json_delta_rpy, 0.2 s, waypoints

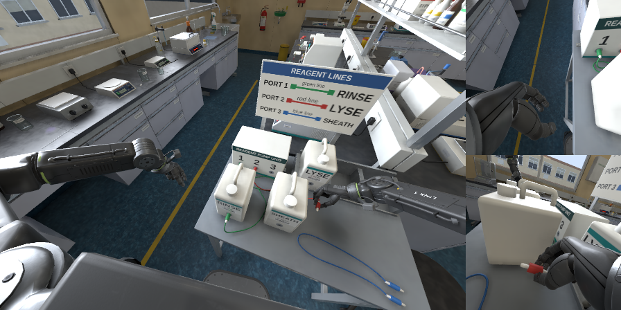R 457 -267 94, -32 31 -90, 58 81 7, 8, tips 11 27 105, 21 48 106, 6 48 104, -9 35 47, -18 35 43. L 408 273 162, -27 -47 -84, -78 -40 48, 28, tips 13 -19 104, 20 -60 105, 5 -60 105, -9 -34 55, -18 -34 49. Base. Camera 130 16 688, 65 13 -75, 20 -98 0

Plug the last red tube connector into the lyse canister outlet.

{"right": {"position": {"x": 8.2, "y": 9.8, "z": 6.0}, "rotation": {"roll": 2.8, "pitch": 4.1, "yaw": -13.4}, "grip": 0.00, "thumb": {"thumb_x": 4.1, "thumb_y": 23.9, "thumb_z": -9.0}, "index": {"index_x": -3.9, "index_y": -13.3, "index_z": -5.0}, "middle": {"middle_x": -0.9, "middle_y": -9.8, "middle_z": -4.9}, "ring": {"ring_x": 0.8, "ring_y": -0.7, "ring_z": 0.6}, "little": {"little_x": 0.6, "little_y": -0.9, "little_z": -0.1}}, "left": {"position": {"x": -0.2, "y": -0.3, "z": 0.1}, "grip": 0.36, "thumb": {"thumb_x": 0.0, "thumb_y": 0.9, "thumb_z": 0.4}, "index": {"index_x": -0.2, "index_y": -1.1, "index_z": 0.1}, "middle": {"middle_x": 0.4, "middle_y": -0.7, "middle_z": 0.0}, "ring": {"ring_x": -0.2, "ring_y": -0.1, "ring_z": -0.7}, "little": {"little_x": 0.3, "little_y": -0.1, "little_z": -0.6}}, "base": {"forward": 0.3, "left": -0.1, "turn_left": 0.0}}
